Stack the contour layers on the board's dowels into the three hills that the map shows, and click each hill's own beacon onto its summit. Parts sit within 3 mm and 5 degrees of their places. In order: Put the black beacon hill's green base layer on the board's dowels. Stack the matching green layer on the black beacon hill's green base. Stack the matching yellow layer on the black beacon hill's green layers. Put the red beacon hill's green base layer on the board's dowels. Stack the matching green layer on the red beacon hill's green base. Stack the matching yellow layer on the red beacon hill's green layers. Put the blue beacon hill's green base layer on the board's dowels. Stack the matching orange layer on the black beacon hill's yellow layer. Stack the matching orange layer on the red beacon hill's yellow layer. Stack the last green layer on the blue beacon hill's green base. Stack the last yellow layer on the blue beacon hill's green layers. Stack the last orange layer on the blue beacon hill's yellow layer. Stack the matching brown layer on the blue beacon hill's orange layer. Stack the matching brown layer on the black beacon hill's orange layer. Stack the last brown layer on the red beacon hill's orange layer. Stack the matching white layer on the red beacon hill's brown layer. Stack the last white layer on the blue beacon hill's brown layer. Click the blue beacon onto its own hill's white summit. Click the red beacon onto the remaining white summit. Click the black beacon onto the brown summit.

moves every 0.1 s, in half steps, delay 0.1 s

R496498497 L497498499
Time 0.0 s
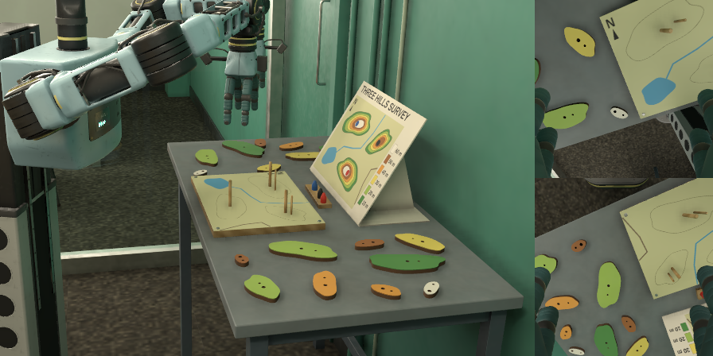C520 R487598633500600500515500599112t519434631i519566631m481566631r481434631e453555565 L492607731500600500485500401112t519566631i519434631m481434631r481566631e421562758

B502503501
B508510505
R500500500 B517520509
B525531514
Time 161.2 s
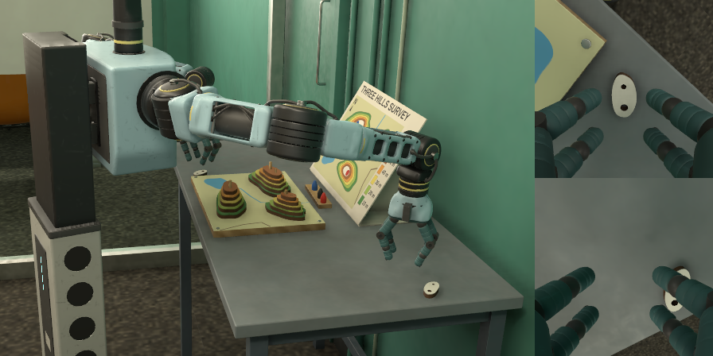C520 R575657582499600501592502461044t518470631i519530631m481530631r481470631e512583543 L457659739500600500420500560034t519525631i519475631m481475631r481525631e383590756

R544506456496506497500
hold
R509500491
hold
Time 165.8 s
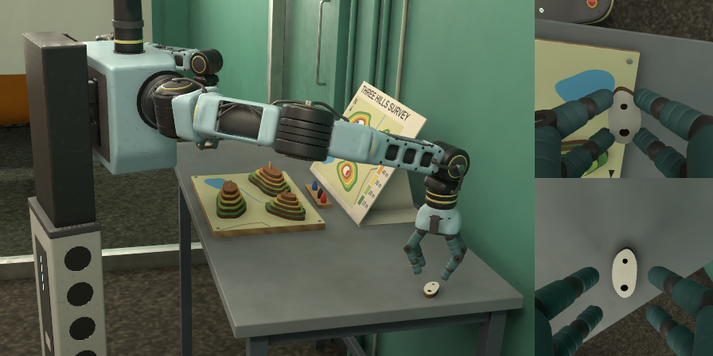C520 R584659573500600499590500457038t518473631i519527631m481527631r481474631e515584547 L463644721500600500475500597014t519515630i519485630m481485630r481515630e394589758

Re502496504 L537504387500622500500e625518492
L537504387500622500500e626516485
L537504387500620500500e628518472
L538504389497620499500e623514463
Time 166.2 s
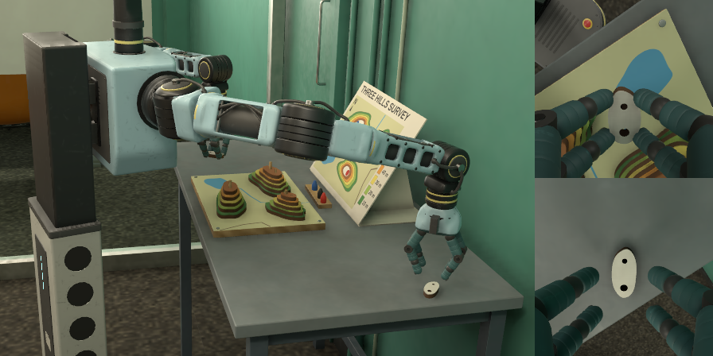C520 R584659573500600500590500457038t518473631i519527631m481527631r481474631e515584547 L470644703500600501542499591014t519515630i519485630m481485630r481515630e414592758

L538504389497620499500e622508453
L537504392497618499500e616506445
L534504398499608498500
L530504411499596498500
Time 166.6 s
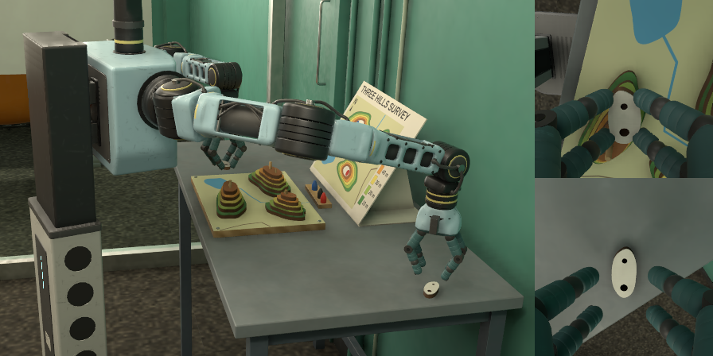C520 R584659573500600500590500457038t518473631i519527631m481527631r481474631e515583547 L476645685499600501589501545014t519515630i519485630m481485630r481515630e434594751

L521502437499570498500
L510502460497544499500
L504500482497522499500
hold
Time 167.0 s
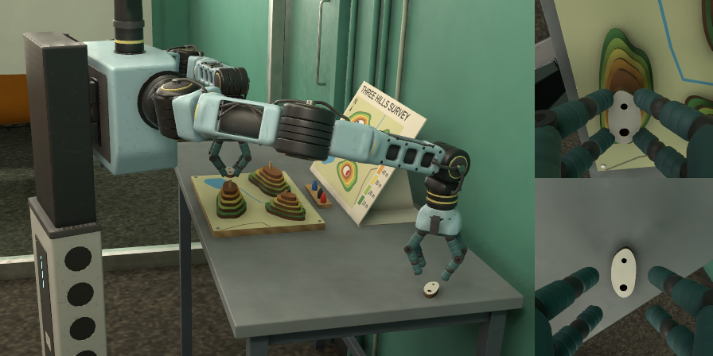C520 R584659572500600500590500457038t518473631i519527631m481527631r481474631e515583547 L480646675499600501600501507014t519515630i519485630m481485630r481515630e446595743

hold
R498498501
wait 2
L496502502499496498500
L496504502
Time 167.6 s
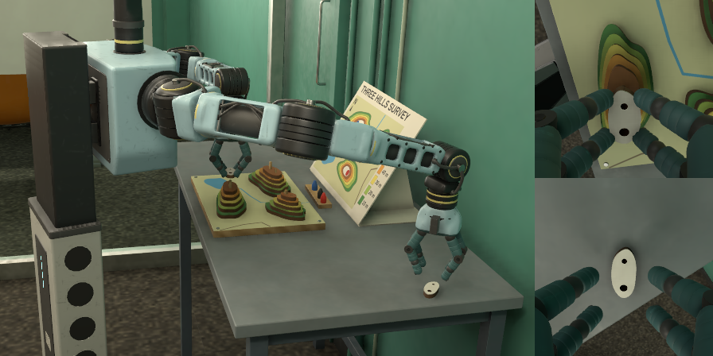C520 R584659573500600500590500457038t518473631i519527631m481527631r481474631e515583547 L480646674500600500600500505014t519515630i519485630m481485630r481515630e447595743

L496508500499496498500
L497510499
L497512499499498498500
L498510501
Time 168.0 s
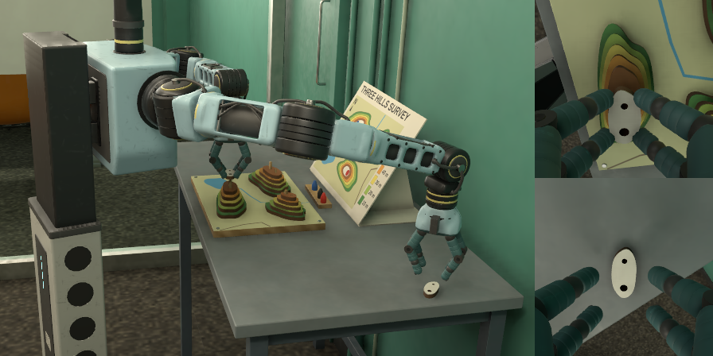C520 R584659573500600500590500457038t518473631i519527631m481527631r481474631e515583547 L480647674500600499600500507014t519515630i519485630m481485630r481515630e446596743

L496510502t499488495i501519491m501520491r501479490
L496508502
hold
Li501519491m501520491r501480490
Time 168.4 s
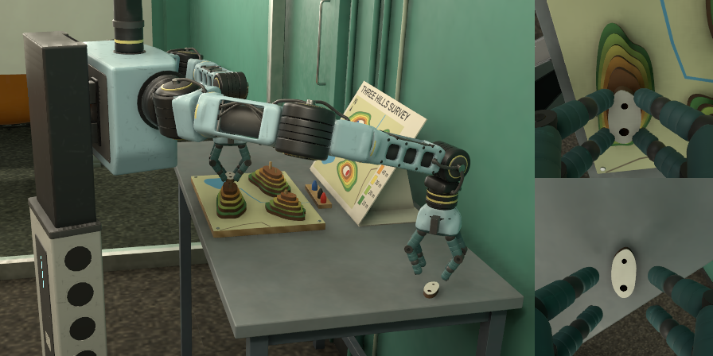C520 R584659573500600500590500457038t518473631i519527631m481527631r481474631e515583547 L480649674501600499600499508014t519515630i519485630m481485630r481515630e446596743

Li501519492m501520491r501480491
L498500501i501519492m501520491r501480491
Li501519492m501520491r501480491
Li501519492m501520491r501480491
L498504501i501519492m501520491r501480491
L497512499i501519491m501520491r501480491
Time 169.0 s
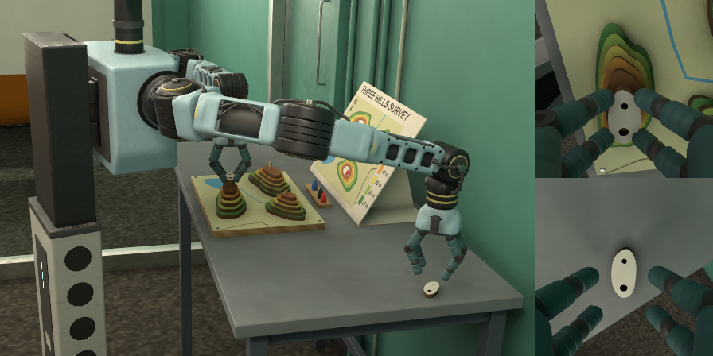C520 R584659573500600500590500457038t518473631i519527631m481527631r481474631e515583547 L480649674501600499600499508014t519515630i519485630m481484630r481515630e446597743

L497520499i501519491m501520491r501480491
L496522500i501519491m501520491r501480491
L496518502i501519492m501520491r501480491
Li502519492m502520491r501480491
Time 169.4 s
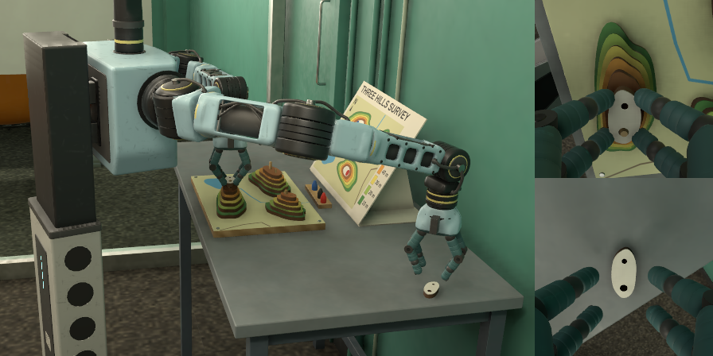C520 R584659573500600500590500457038t518473631i519527631m481527631r481474631e515583547 L480651674501600499600499508014t519515630i519485630m481484630r481515630e445598743

Li502519492m502520491r502480491
Li502519492m502520491r502480491
Li502519492m502520491r502480491
Li502519492m502521491r502480491
R498500501 Li502519492m502521491r502480491
R496512502502502499500 Li502519492m502521491r502480491
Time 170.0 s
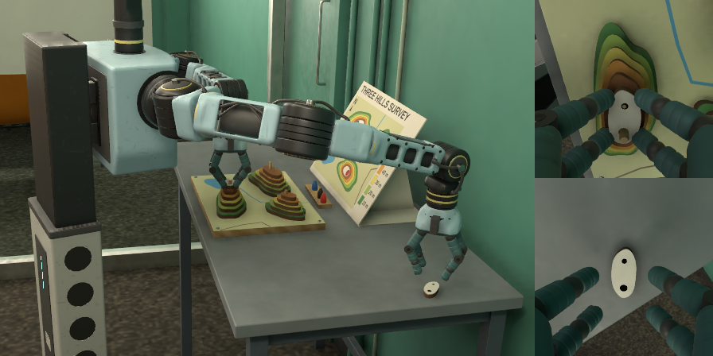C520 R584659573500600500590500457038t518473631i519527631m481527631r481474631e515583547 L480653674501600499600499508014t519515630i519485630m481484630r481515630e445598743

R496528500502504499500 Li502519492m502521491r502480491
R496544500500506500500 Li502519491m502521490r502480491
R497550499 Li502519491m502521490r502480491
R498546501 Li502519491m502521490r502480491
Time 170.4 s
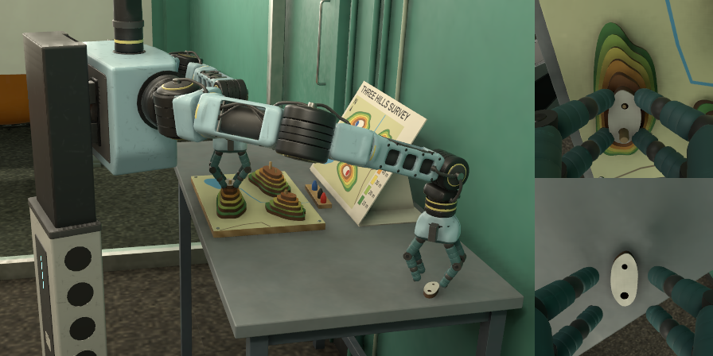C520 R584664572500600500589500455038t518473631i519527631m481527631r481474631e515584548 L480653674501600499600499508014t519515630i519485630m481484630r481515630e445598743

R498534501 Li502519491m502521490r502480491
R496518502 Li502519491m502521490r502480491
Li502519491m502521490r502480491
Li502519491m502521490r502480491
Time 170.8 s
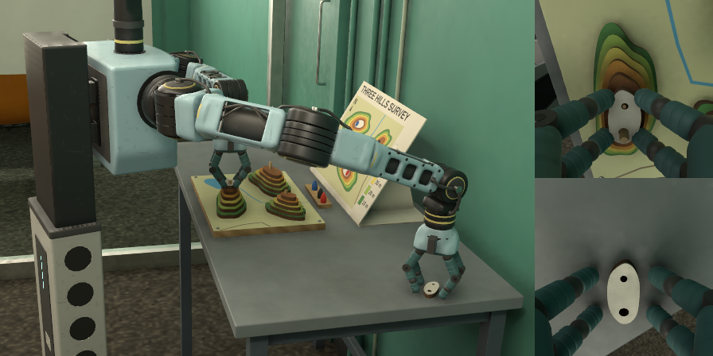C520 R584669573500600500589500455037t518473631i519527631m481527631r481474631e516587550 L480653674501600499600499508014t519515630i519485630m481484630r481515630e445598743

Li502519492m502521491r502480491
Rr500499500 Li502519492m502521491r502480491
Li502519492m502521491r502480491
Rt500512500i500488500m500488500r500512500 Lt499494498i501510496m501511496r501490496
Lt500501500i500500499m500500499r500501500
R497502499500500500500t500506500i500493500m500494500r500505500 L498500501501500502500t500502500i500498500m500498500r500502500
Rt500506498i500489497m500490497r500510497 Lt500504500i500496500m500496500r500504500
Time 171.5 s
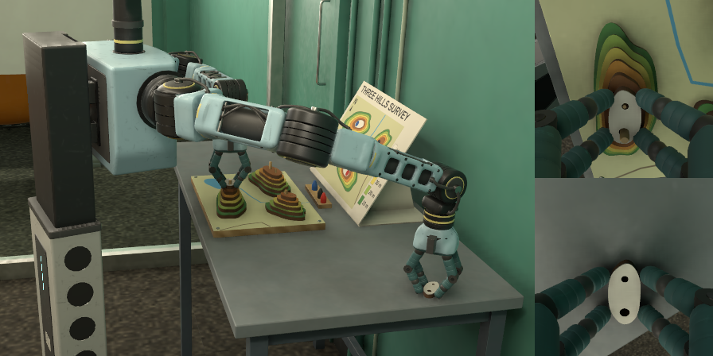C520 R584669573500600500589500455020t518483631i519519631m481518631r481482631e516587549 L480653674501600499600499508017t519517630i519484630m481483630r481517630e445598743

R497496499t500511495i500481493m500483493r500518493 Lt500506500i500494500m500494500r500506500
R497486499t500515494i500476490m500478490r500523490 Lt500506500i500493500m500494500r500507500
R496460502i500478490 L497492499502500499500i500495501r500505501
R496426502 L497480499m500498501
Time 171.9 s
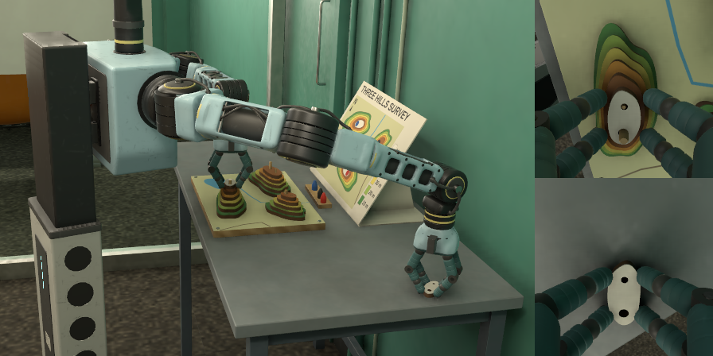C520 R585669572500600500589500455016t519484630i519517631m481516630r481484631e516587549 L480653674500600500600500508029t519523630i519478630m481477630r481523630e446598743

R494398506500496500500 L496456500
R488384516500488500500e487464484 L498428501
R476390536500468500500 L496416505t499500501
R458410566500442500500 L492426511500496500500
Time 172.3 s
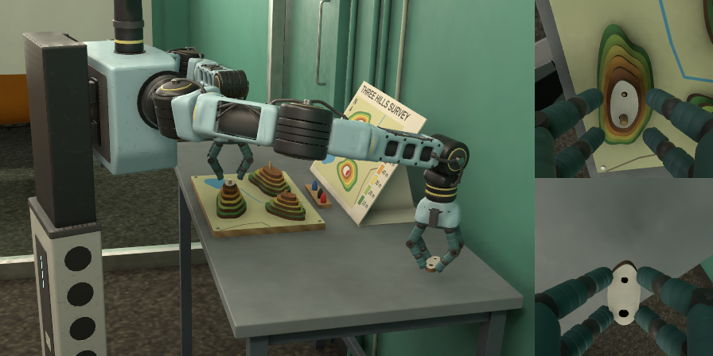C520 R584653574501600500591500458016t519484630i519517631m481516630r481484631e514583546 L480645674500600500600500508032t519524630i519476631m481476631r481524631e446596743

R440438596498416501500 L482448535500488500500
R429464617498398501500 L470472566500476500500
R421482631499386503500 L455488599498464501500
R417494638501380502500e521490530 L443496626499454503500
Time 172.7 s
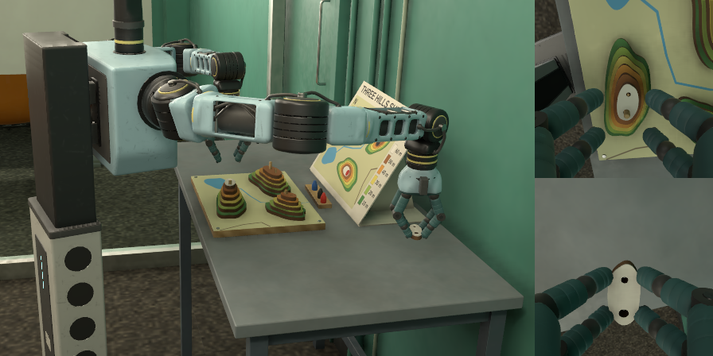C520 R575644589501600500600499502016t519484630i519517631m481516630r481484631e512579544 L477637680501600500599499516032t518524631i519476631m481476631r481524631e443592746

R414498639501378502500e526486540 L435500641501446502500
R415500638501378502500e528482548 L430500649501444502500
R414502637501378502500 L429500651501442502500
R415502638501378502500 L427500652501442502500
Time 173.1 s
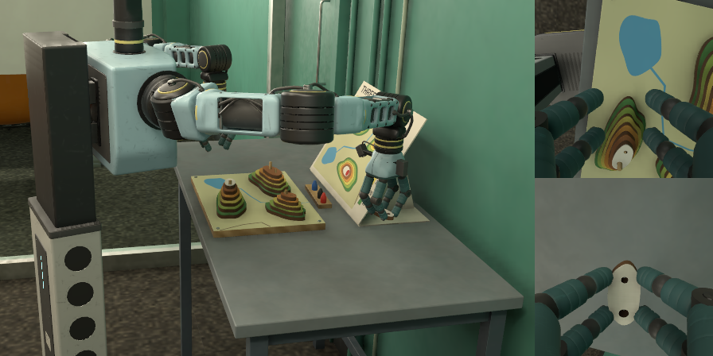C520 R562643611501600500577500564016t519484630i519517631m481516630r481484631e516577549 L468637703501600499590500543032t518524631i519476631m481476631r481524631e419591757

R414502637501378502500 L427500652503442501500
R415502638501378502500e536490588 L429500651503442501500
R416502636501378502500e533488600 L429500651503442501500
R416504636501380502500e529490609 L430500653501442502500
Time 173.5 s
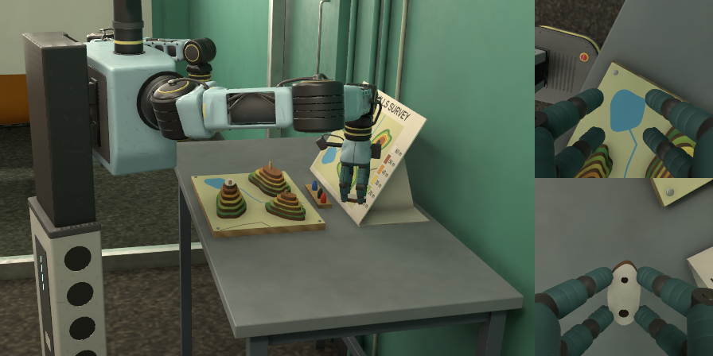C520 R549644633500600499519501598016t519484630i519517631m481516630r481484631e521576561 L457637727501600499572500570032t518524631i519476631m481476631r481524631e389587758

R416504636501380502500e523496615 L432500648501446502500
R416502636503380501500e516502619 L438500633503450501500
R418502635503380501500e508504621 L449500607503460501500
R418502635503380501500e499508625 L464500572503472501500
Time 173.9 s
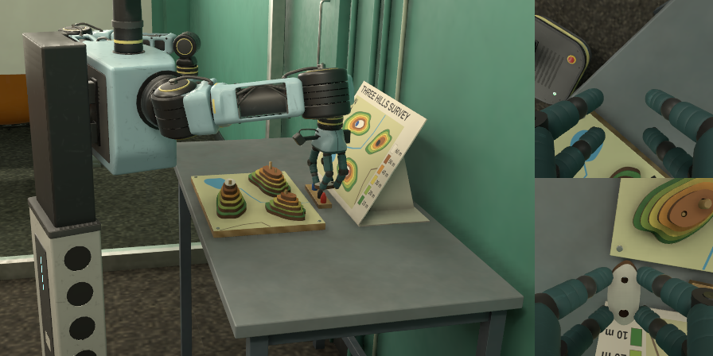C520 R536644656500600499453501588016t519484630i519517631m481516630r481484631e526574579 L446637751501600499548501588032t518524631i519476631m481476631r481524631e371583751

R418502635503378501500e490512633 L479498541503484501500
R418502635503378501500e479516634
R418502635503380501500e467516633
R417502633503380501500
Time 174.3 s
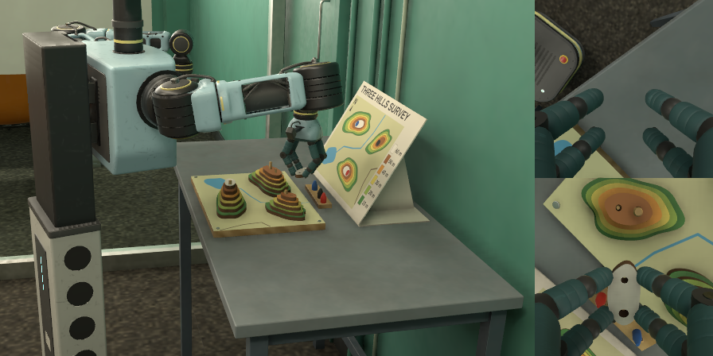C520 R523645678500600499408500539016t519484630i519517631m481516630r481484631e525576600 L443637758500600500539500592032t518524631i519476631m481476631r481524631e367582749

R420502627502386499500
R428502616502394499500
R443502592504416498500
R461500562504442500500
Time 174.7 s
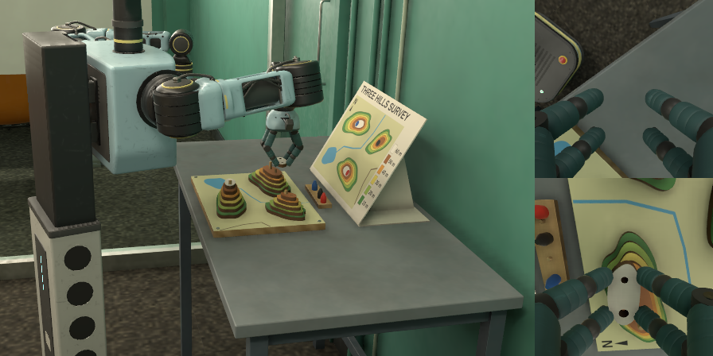C520 R511645699500600498403499477016t519484630i519517631m481516630r481484631e517579621 L443637758500600500539500592032t518524631i519476631m481476631r481524631e367582749

R477500533504468500500
R491498514
R497498504502496499500
hold
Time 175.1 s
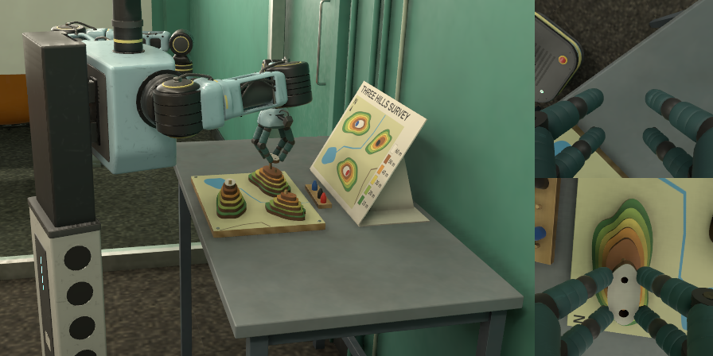C520 R507645705500600500409499458016t519484630i519517631m481516630r481484631e512581629 L443637758500600500539500592032t518524631i519476631m481476631r481524631e367582749

L499500498
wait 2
R500500496
L500498496
L502498495
hold
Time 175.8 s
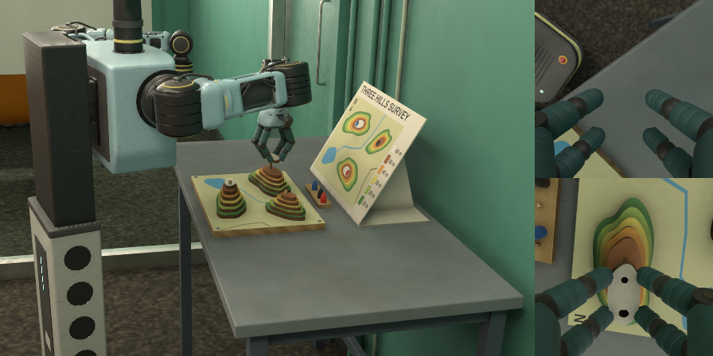C520 R507646705500600500409500458016t519484630i519517631m481516630r481484631e512581629 L443637758500600500539500592032t518524631i519476631m481476631r481524631e367582749

L500498496
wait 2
R500500496500496500500
R499502494500492500500
R499506494
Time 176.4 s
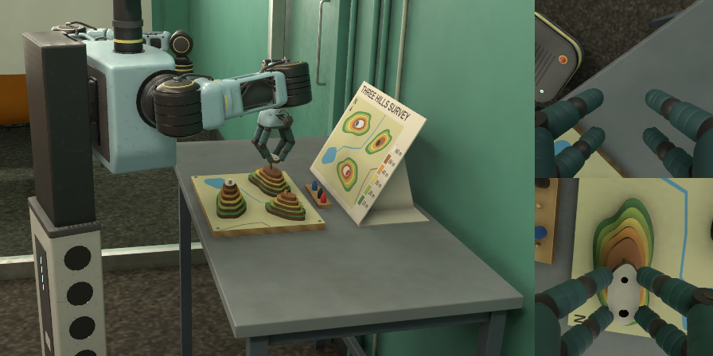C520 R507646705500600500409500458016t519484630i519517631m481516630r481484631e512581629 L443637758500600500539500592032t518524631i519476631m481476631r481524631e367582749

R500508496
R500510496
R498510496
R498510496
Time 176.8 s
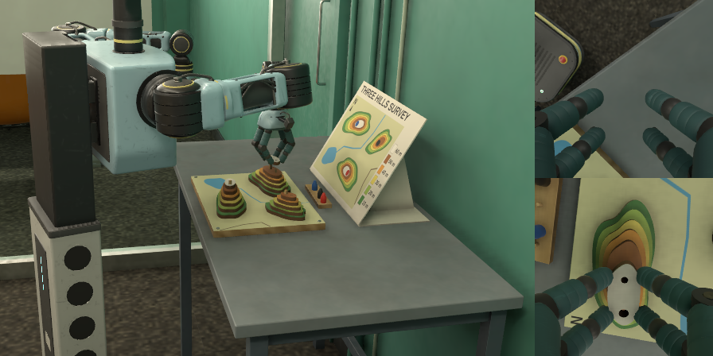C520 R507647705500600500411500455016t519484630i519517631m481516630r481484631e512582629 L443637758500600500539500592032t518524631i519476631m481476631r481524631e367582749

R499508498
hold
R499502498
hold
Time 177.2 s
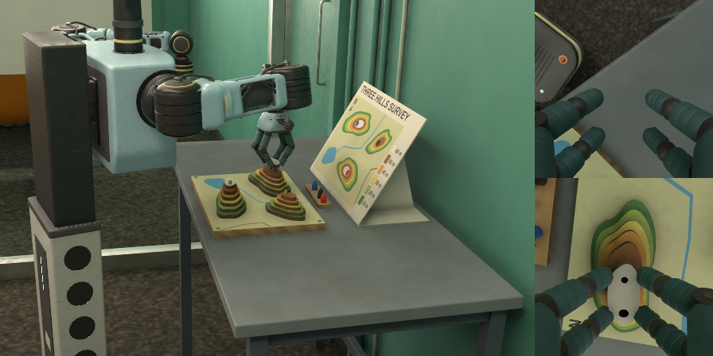C520 R507649705500600500411500455016t519484630i519517631m481516630r481484631e512583629 L443637758500600500539500592032t518524631i519476631m481476631r481524631e367582749

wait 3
R500500496
hold
hold
R500498496
hold
hold
Rt500512496i501478490r501522490
R499504498
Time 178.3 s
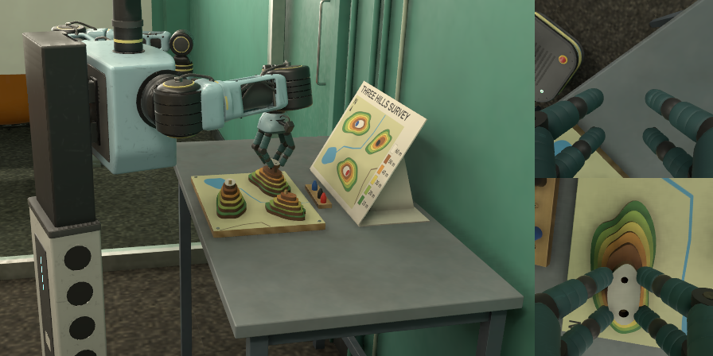C520 R507649704500600500411500455016t519484630i519517631m481516630r481484631e512583629 L443637758500600500539500592032t518524631i519476631m481476631r481524631e367582749

R498512496e497504506
R498518496e497506506
R498520496e496506505 Le504504503
R500516496
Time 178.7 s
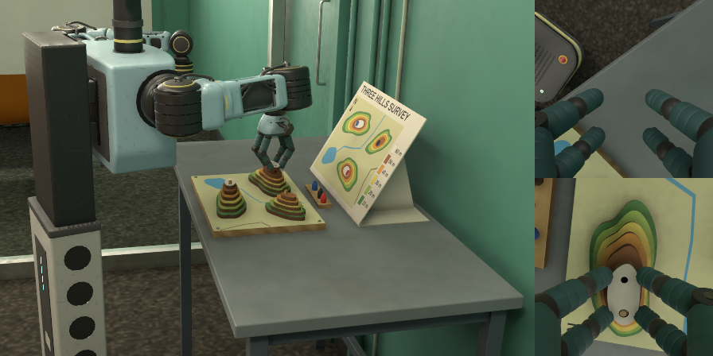C520 R507651705500600500411500455016t519484630i519517631m481516630r481484631e512583629 L443637758500600500539500592032t518524631i519476631m481476631r481524631e367582749

hold
R499504498
hold
hold
hold
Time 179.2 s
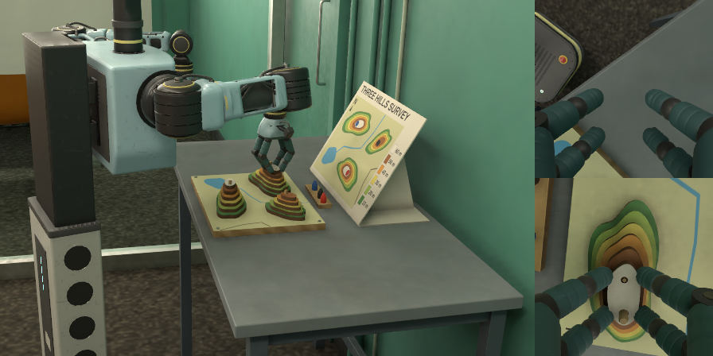C520 R507653704500600500411500455016t519484630i519517631m481516630r481484631e512584629 L443637758500600500539500592032t518524631i519476631m481476631r481524631e367583749

Rt500509497i501483493m501485494r501517493
R498498496t500503499i500494498m500495498r500506498
Rt500499500i500501500m500501500r500499500
R500496496t500497500i500503500m500503500r500497500
R500486496t500495500i500505500m500505500r500495500
R500472496t500491500i500508500m500509500r500491500
R500442496t500493500i500506500m500507500
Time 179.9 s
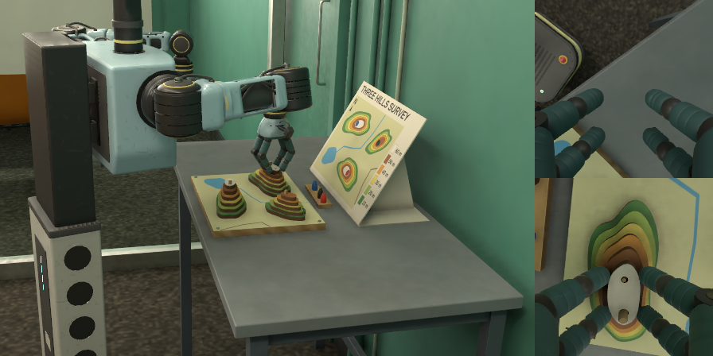C520 R507652704500600500411500455023t519481631i519520631m481519630r481481631e512584629 L443637758500600500539500592032t518524631i519476631m481476631r481524631e367583749

R502418490r500495500
R507418467500504500500e518456470
R513434439500508500500e533460444
R523460399500516500500e549464410
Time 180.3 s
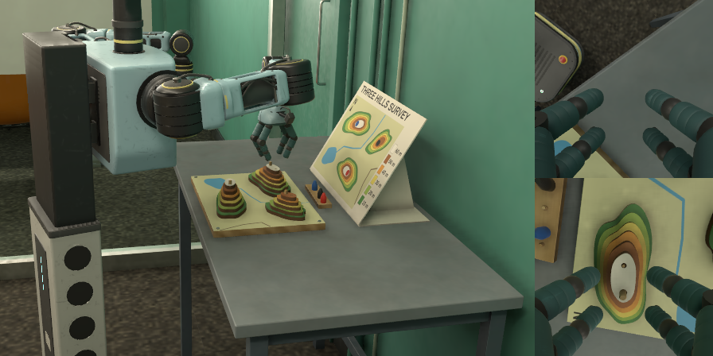C520 R508641703500600500410500456036t519474631i519526631m481526631r481474631e513579627 L443637758500600500539500592032t518524631i519476631m481476631r481524631e367583749

R530480370498520501500e556478381
R536492347498524501500e554482360
R538498339498524501500e544488349
R536500335498524501500e530492345
